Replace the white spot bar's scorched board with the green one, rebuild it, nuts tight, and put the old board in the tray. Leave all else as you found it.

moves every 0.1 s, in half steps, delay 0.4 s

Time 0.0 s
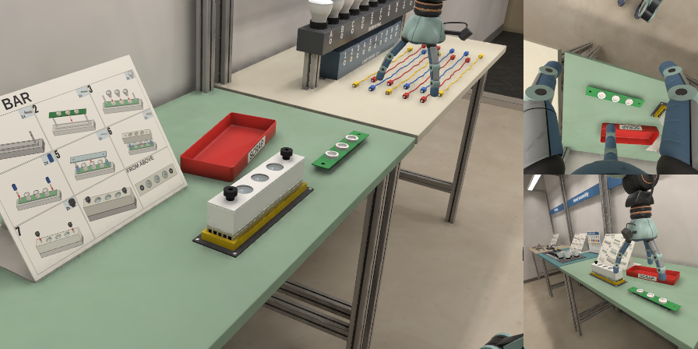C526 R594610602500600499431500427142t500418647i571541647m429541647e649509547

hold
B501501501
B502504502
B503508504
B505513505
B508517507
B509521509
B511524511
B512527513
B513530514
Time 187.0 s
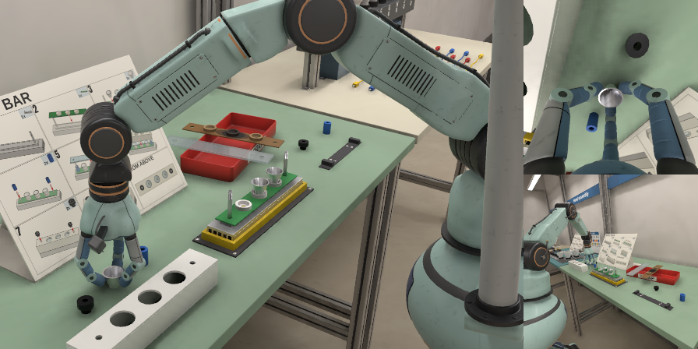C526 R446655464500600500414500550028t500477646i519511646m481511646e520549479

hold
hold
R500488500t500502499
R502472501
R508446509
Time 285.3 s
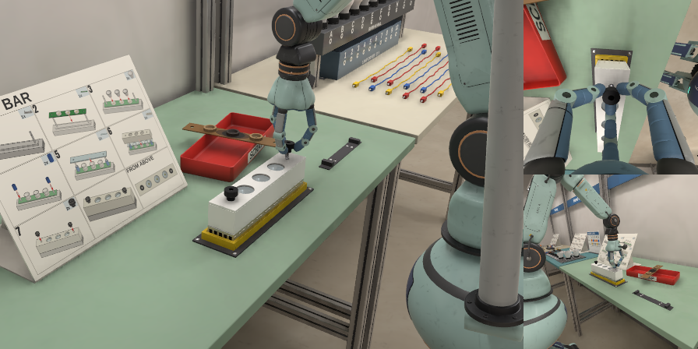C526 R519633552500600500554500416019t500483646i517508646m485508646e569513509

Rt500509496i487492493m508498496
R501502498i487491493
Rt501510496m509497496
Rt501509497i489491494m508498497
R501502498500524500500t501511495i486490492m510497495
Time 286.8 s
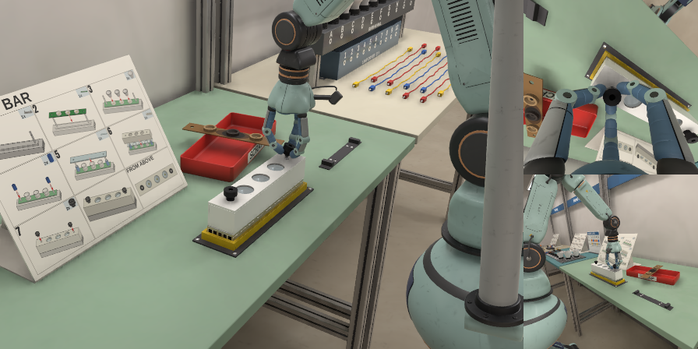C526 R520635552500600500446500416017t500484646i518508646m488507645e568513510

R497502500502610501500
R498502503502608501500
R498500503499612502500t501511495i483491491m507495496
R498502503499612502500t501511495
R500502503502610501500t501511495
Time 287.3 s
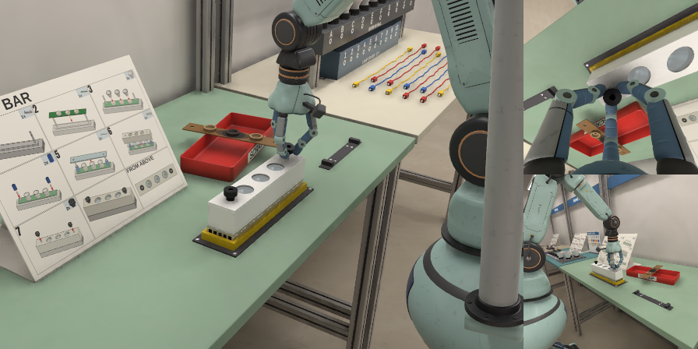C526 R520635551500600500400500504017t500484646i518508646m489507645e568513510

R500500503502610501500t501511495
R502500501500612500500t502509495i482491490m507496496
R502500501500610500500t502507496i480491489m507497496
R502500501500612500500t502507496i481491489m508498496
R502500501502612501500t502507496i482491490
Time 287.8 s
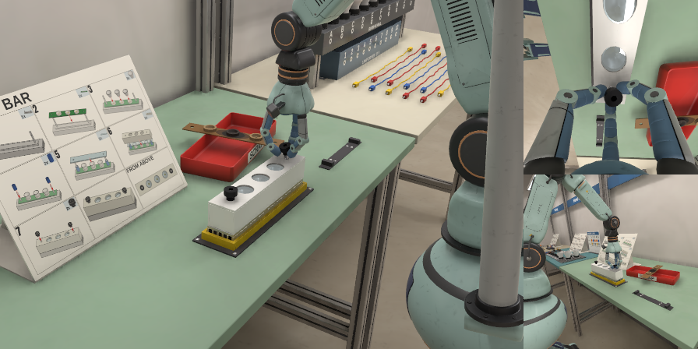C526 R519635552500600500452500588014t500487645i518508646m488506645e568513510

R502500501502612501500t502507497
R502500501500610500500t502507497m508499497
R502500501499610502500t502507497
R500500500500610500500t501508497i482491490
R500500500500610500500t501508496m509500496
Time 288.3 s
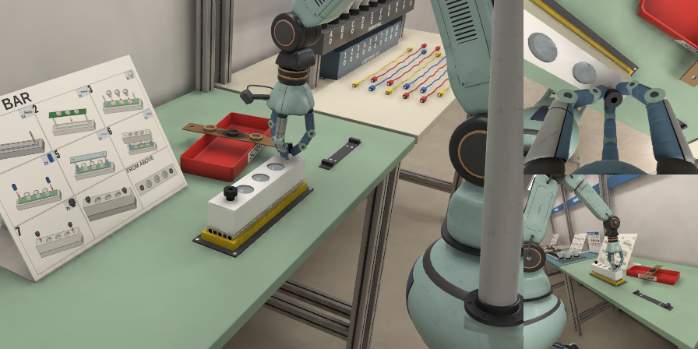C526 R519635552500600500551500586014t500486644i517508645m488505644e568513510

R500500500500610500500t501507496
R502500501502612501500t501507496
R500500500502584501500t501507497
R500500500500542500500t501506497
Rt501506497i483491491
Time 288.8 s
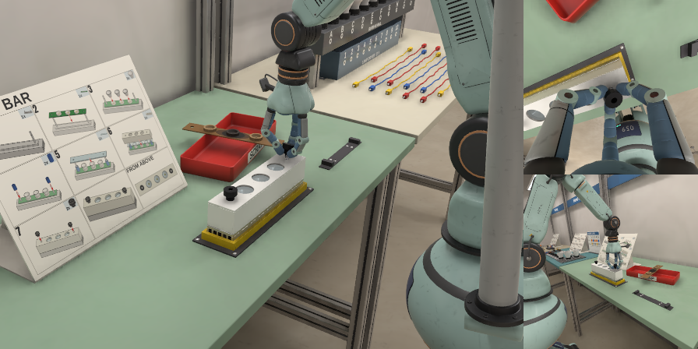C526 R519635552500600500600500501014t500487645i516508645m487506645e567513510

Rt501505498i485492492m508501497
Rt501503499i487493494m506503499
R500500500500502500500t500501499i493496497m503501499
R500500500500506500500t500501500i499500500m500499500
Rt500498499i502502500m498499499
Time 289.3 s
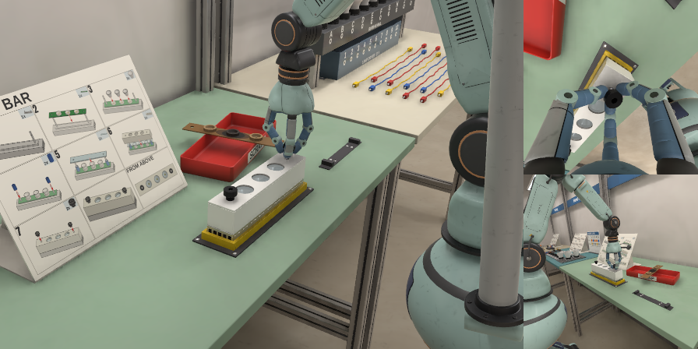C526 R520635552500600500588500453014t500487644i516508645m487506645e568513510

R500500500500498500500t500496500i504503500m497500499
R500500500500470500500
R500500500500428500500m498501500
R500500500500398500500t500496501i500501501m497502501
R500500500500388500500t500496501i500501501m497503501
